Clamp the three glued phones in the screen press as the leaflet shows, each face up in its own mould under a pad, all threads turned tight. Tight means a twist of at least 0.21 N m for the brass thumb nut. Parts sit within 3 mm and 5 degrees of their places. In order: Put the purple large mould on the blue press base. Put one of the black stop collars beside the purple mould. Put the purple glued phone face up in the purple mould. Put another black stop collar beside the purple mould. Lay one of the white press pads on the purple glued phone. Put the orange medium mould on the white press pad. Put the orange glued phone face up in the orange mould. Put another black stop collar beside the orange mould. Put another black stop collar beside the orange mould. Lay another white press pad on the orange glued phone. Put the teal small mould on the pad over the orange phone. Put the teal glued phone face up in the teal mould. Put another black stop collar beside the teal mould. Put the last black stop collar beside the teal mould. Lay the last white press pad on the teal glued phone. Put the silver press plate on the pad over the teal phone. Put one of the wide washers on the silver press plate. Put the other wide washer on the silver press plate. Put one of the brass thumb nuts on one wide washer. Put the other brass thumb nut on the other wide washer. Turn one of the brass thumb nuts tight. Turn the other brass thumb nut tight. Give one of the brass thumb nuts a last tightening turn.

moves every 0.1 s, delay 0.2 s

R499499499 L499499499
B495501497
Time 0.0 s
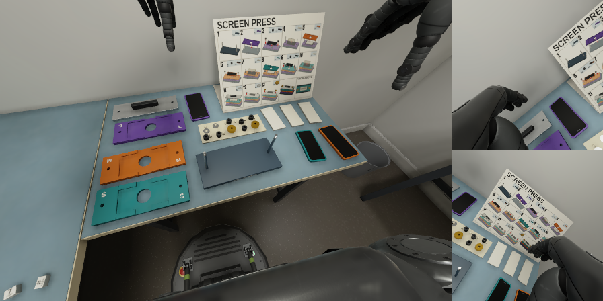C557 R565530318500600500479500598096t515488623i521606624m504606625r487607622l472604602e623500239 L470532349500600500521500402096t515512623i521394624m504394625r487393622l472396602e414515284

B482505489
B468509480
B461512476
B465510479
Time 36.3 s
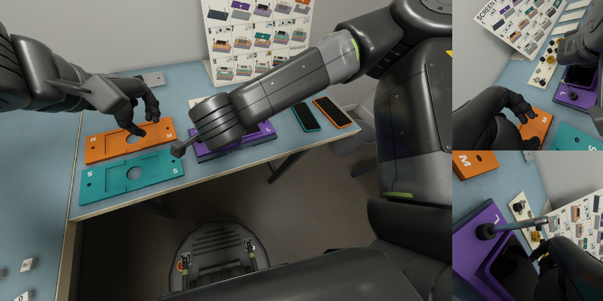C561 R509587320547587517464501593048t513503624i513588625m506545562r490543556l478542551e567520313 L459563303500600500476500403026t515474624i524432626m506432626r490460566l478461559e379527254

R500500498499499500500
R500498498499498500500
R500499498
R501501499499498500500
R501502499
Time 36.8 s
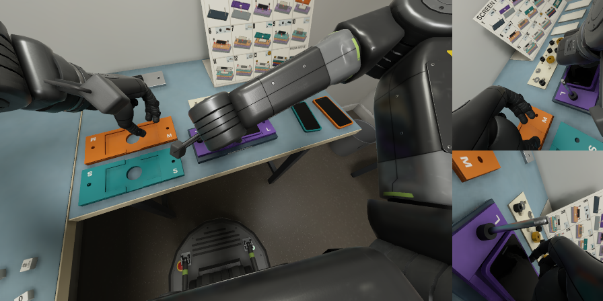C561 R509587320547587518463501593048t514503624i514588625m506545562r490543556l478542551e567520313 L459563303500600500476500403026t515474624i524432626m506432626r490460566l478461559e379527254

R501502499
hold
hold
R501499500500501499500e497495499
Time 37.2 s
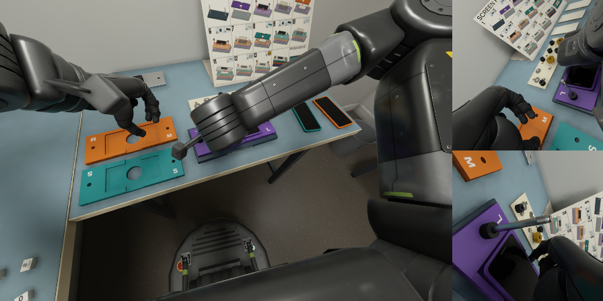C561 R509587320546587518461501592048t514503624i514588625m506545562r490543556l478542551e567521314 L459563303500600500476500403026t515474624i524432626m506432626r490460566l478461559e379527254

R502496500500501497500t500522499i503478499e494488497
R502497501500501497500e495488497
R503498501500501497500e495489497
R502501500e498494499
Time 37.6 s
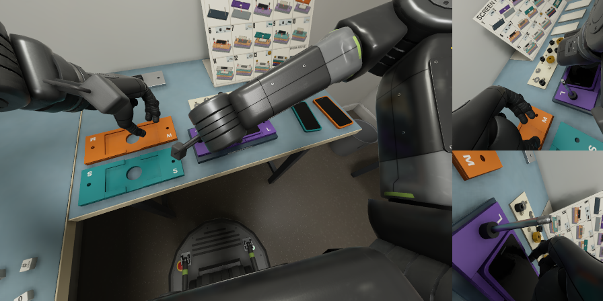C561 R509587320548586518462502593048t514503624i515588625m506545562r490543556l478542551e566519313 L459563303500600500476500403026t515474624i524432626m506432626r490460566l478461559e379527254

R502502500
R502502500
hold
hold
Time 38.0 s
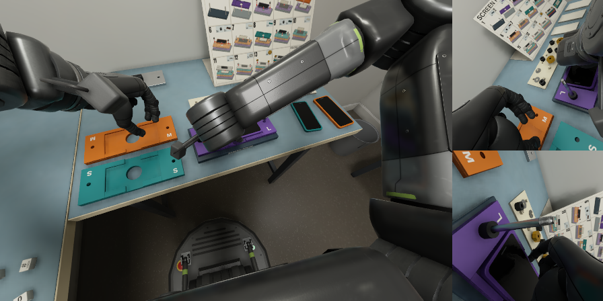C561 R510587320550585518463502593048t514503624i515588626m506545562r490543556l478542551e565515312 L459563302500600500476500403026t515474624i524432626m506432626r490460566l478461559e379526254

Rt499517500i501484500
R503500500t500506500i501495500
Rt500499500i500501500
Rt500499500i500501500
Rt499499500i499502500
R501498499t499501500i500499500
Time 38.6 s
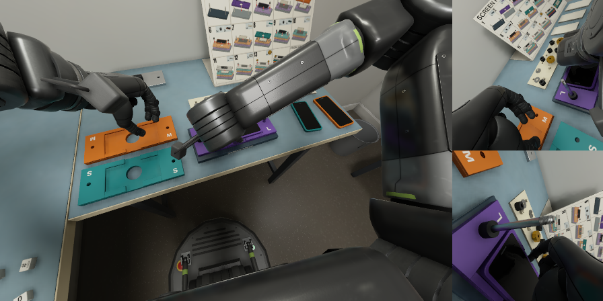C561 R510587320550585518463502593050t515502624i516589625m506545562r490543556l478542551e565516312 L459563303500600500476500403026t515474624i524432626m506432626r490460566l478461559e379526254

R501492499t499498500i500503500
R501483499500501501500t500492500i500509500m500499505r500500503l500500502
R501467499501506502500t501487499i500514499m500498507r500498506l500499503e506481492
R502454501502511504500i500511498m500499509r500499504l501497504e504465483
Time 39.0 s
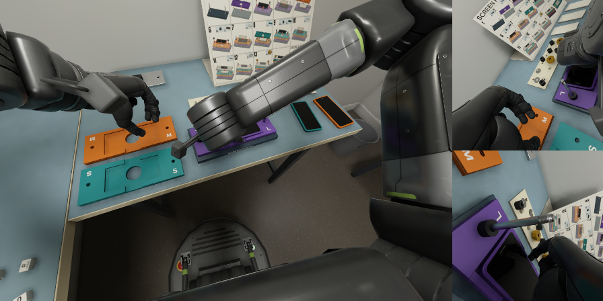C561 R510586320550585518463502593052t514501624i515591625m506545562r490543556l478542551e565515312 L459563302500600500476500403026t515474624i524432626m506432626r490460566l478461559e379526254

R509447508503515505500m500500506r500498506l501498505e511460478
R519449517504517505500m500501505r500498504l500500503e520459473 L502500500t500501500
R532459527504517505500l500500503e531475477 L507502506500501500500
R540467534503517505500r500500502e537489482 L515504515500502500500
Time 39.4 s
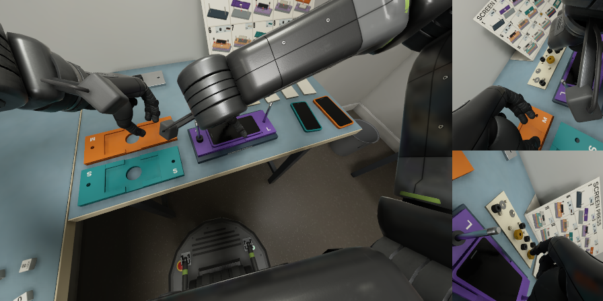C561 R512570322548587513476498597071t515488623i515605624m506543572r490541563l479539556e570502304 L459563303500600500476500403026t515474624i524432626m506432626r490460566l478461559e379527254

R544474537503516505500l501499502e539502488 L526508527500503500500
R545475538503516505500e535505489 L536511537500504500500
R544476538504516505500e531504489 L542513543500505500500
R544474538504516505500 L543513545501505500500
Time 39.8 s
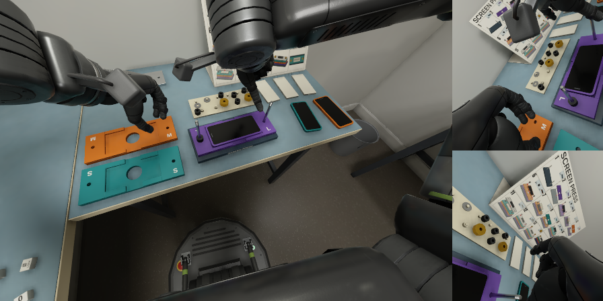C561 R523559332544589507496494600072t515488623i515605624m506544574r490540566l478539559e581499300 L464564308500600500474500404027t515475624i524432626m506432626r490460566l478461559e382527260

R543475537504516505500 L542513545501505500500
R544475537503516505500 L542513545501505500500
R544475537503516505500 L543513545501505500500
R544475537504516504500e508502496 L543513546501505500500
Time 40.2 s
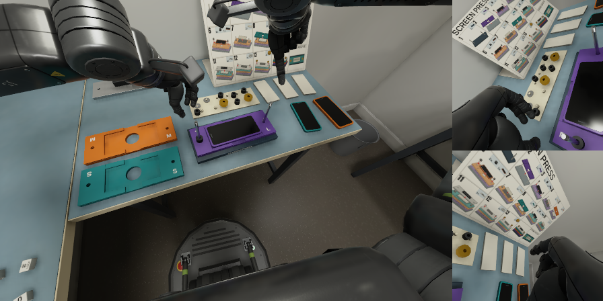C561 R539550347539592502517490598072t515488623i515605624m506544574r490540566l479539559e591501295 L479570324500600499467499405027t515475624i524432626m506432626r490460566l478461559e396529275

R543475536504516504500e504500497 L542514545501505500500
R543475537504516505500 L542513546501505499500
R543475537504516505500 L542513545501505499500
R542477536504516505500 L542512545501505499500
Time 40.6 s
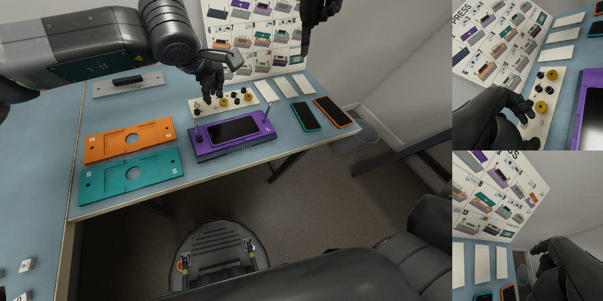C561 R557540362532595498540489591072t515488623i515605624m506544574r490540566l479539559e595502293 L497576343499600499460499408027t515475624i524432626m506432626r490460566l478461559e418533288

R541482536504517505500e487500509 L541513545501506500500
R539490534504519505500 L539512544501505499500
R535505529504520505500 L532509535501504499500
R527519523504520505500 L523506524501503499500
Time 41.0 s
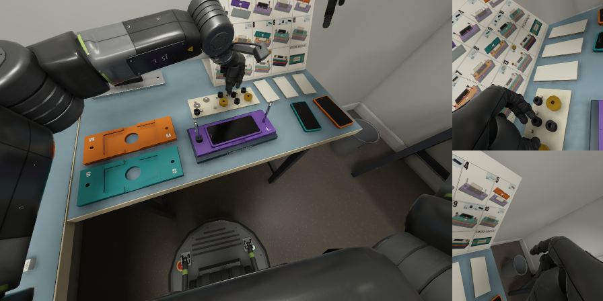C561 R571533375525597496557489582072t515488623i515605624m506544574r490540566l479539559e593503295 L510580358499600499455499411027t515475624i524432626m506432626r490460566l478461559e433537293

R519536515505519506500 L511502513
R510547508505518505500
R505556502504517505500e503523511 L499498500
R501559500503517505500
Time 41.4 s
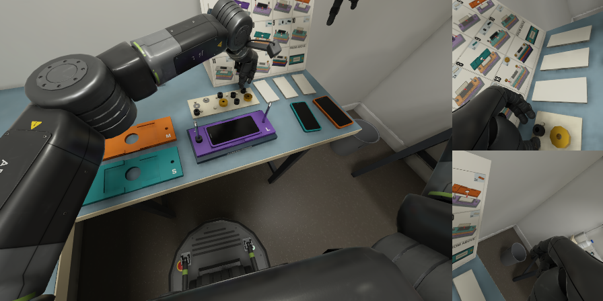C561 R581539385516599495576491564072t515488623i515605624m506544574r490540566l479539559e589507300 L520584369500600499451499413027t515475624i524432626m506432626r490460566l478461559e450540294

R501559499503516505500
R501560498503516505500
R501559498504516505500
R499556498503515505500e496525510
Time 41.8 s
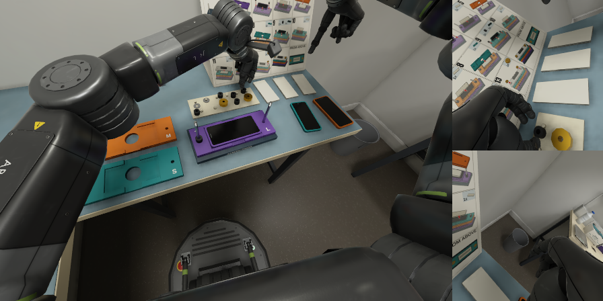C561 R583561386509600496589494545072t515488623i515605624m506544574r490540566l479539559e591516304 L520584370500600500451500413027t515475624i524432626m506432626r490460566l478461559e451540294

R499544498503512504500
R499531498502508503500
R500515498
R500505499500502501500
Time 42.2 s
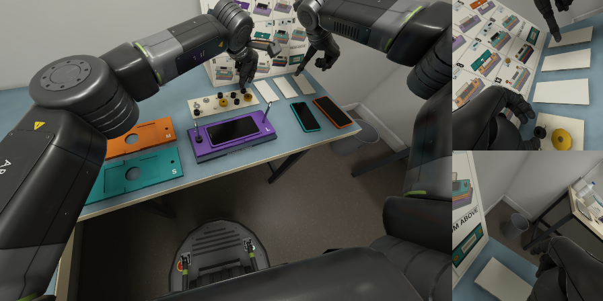C561 R583583386502600499596498527072t515488623i515605624m506544574r490540566l479539559e590525307 L520584370500600500451500413027t515475624i524432626m506432626r490460566l478461559e451540294

hold
hold
hold
hold
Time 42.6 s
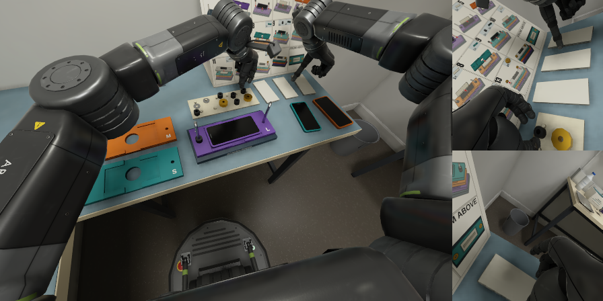C561 R583587386500600500597500523072t515488623i515605624m506544574r490540566l479539559e590528308 L520584370500600500451500413027t515475624i524432626m506432626r490460566l478461559e451540294

hold
R498498498 L498498498
hold
L498498498
R499498499
hold
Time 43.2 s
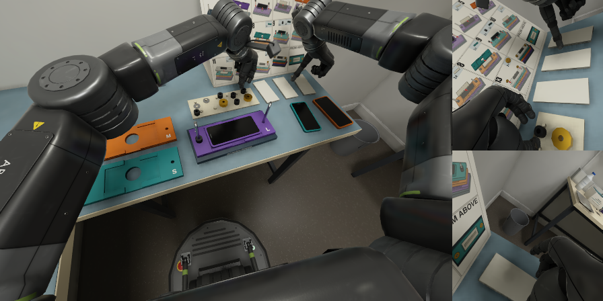C561 R583587386500600500597500523072t515488623i515605624m506544574r490540566l479539559e590528308 L520584370500600500451500413027t515475624i524432626m506432626r490460566l478461559e450540294

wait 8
Ri501500500m500500502
Ri503500500m499502517
Ri506501501m498521541
Ri507501500m499544545
Rm501554532
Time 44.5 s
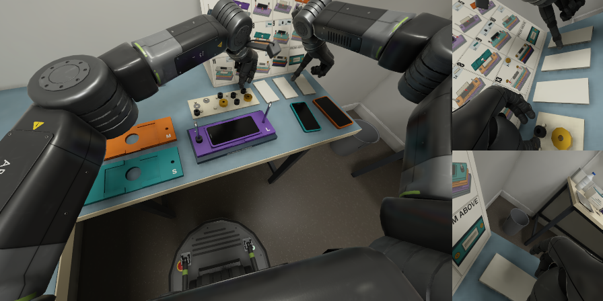C561 R583587386500600500597500523072t515488623i517605624m506544585r490540566l479539559e590528308 L520584370500600500451500413027t515475624i524432626m506432626r490460566l478461559e450540294

Rm502537513
Rm501521501
Rm500511499
Rt500501501i500495502m500501499 L499499498
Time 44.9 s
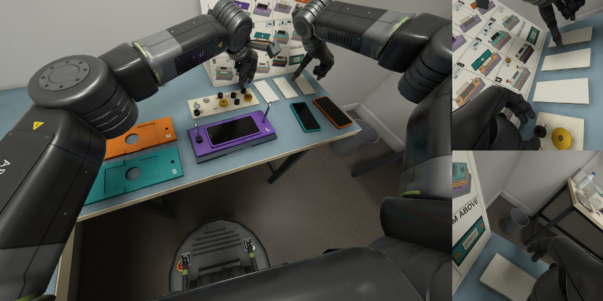C561 R583587386500600500597500523096t515488623i523606624m506598627r490540566l479539559e590528308 L520584370500600500451500413027t515475624i524432626m506432626r490460566l478461559e450540294

Rt500507502i500487502m500492500 L499504499
Rt500512501i500484501m500488500 L499511500
Rt500514501m500488500 L499517500
Ri500497500m500495500 L499518499t500498500i500503500m500503500
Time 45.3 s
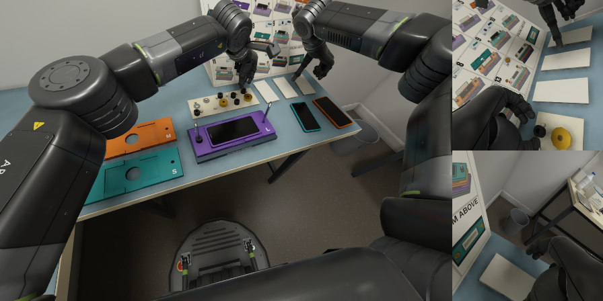C561 R583587386500600500597500523091t515491624i523597626m506598625r490540566l479539559e590528308 L520585370500600500451500413027t515475624i524432626m506432626r490460566l478461559e450540294

Ri500497500m500495500 L499514499t500495500i500506500m500506500
Rt500503498m500497500 L499508498i500506500
Rt500498500i500497500m500496500 Lt500496500i500506499m500506499
Rt501500500m500499500 Lt500496500i499501499m500506499
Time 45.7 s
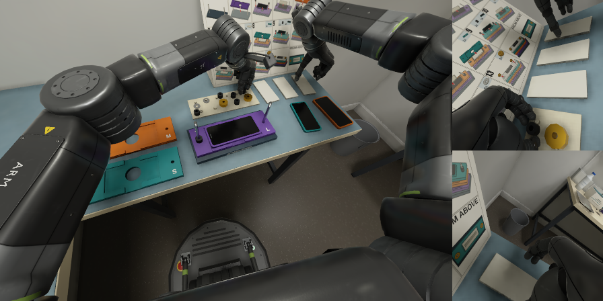C561 R583587386500600500597500523070t515504625i523589626m506589625r490540566l479539559e590528308 L520591370500600500451500413021t515472624i524436626m506436626r490460566l478461559e450544294

Rt500502500 Lt500496500m500505500
Rt500508500i500497500m500498500r500500499l500500499 Lt500499500i499502500m500500499
R499503498t499500500i501500500m501500500r500499500l500500501 Lt501496499i500505500m500501499r500500499l501500499
R499509499t500501500r500500501 Lt501494498i500506499m500502498r500500497l501500497
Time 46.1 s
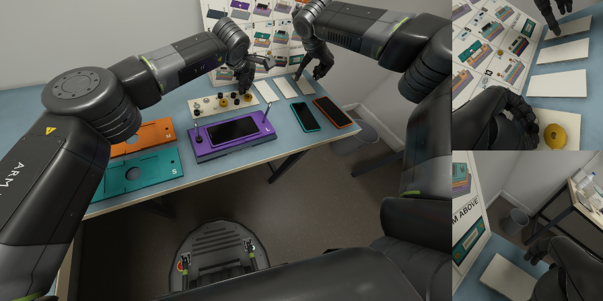C561 R583587386500600500597500523067t515505625i523587626m506587625r490540566l479539559e590528308 L520592370500600500451500413015t515469625i524437625m506441626r490460566l478461559e450544294

R499514499t500499500m500501500r500500501l500500501
R500515499i500499500m500498500 Lm500503499r500500497
R499511498t500504500i500496500m500495500 Lt500496499r500500497l500500498
R500507498m500495500 Ll500500498
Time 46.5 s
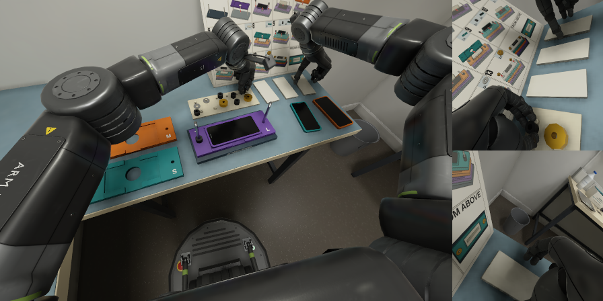C561 R582591386500600500597500523065t515507625i524587626m506587625r490540566l479539560e590529308 L520592370500600500451500413013t515468624i524438626m506440625r490460563l479461557e450544294

Rt500504500i500495500m500495500 Lr500500497l500499498
Rt500504500i500495500m500495500
Ri500495500m500495500 Lr500499498l500499498
Rt500504500i500495500m500495500
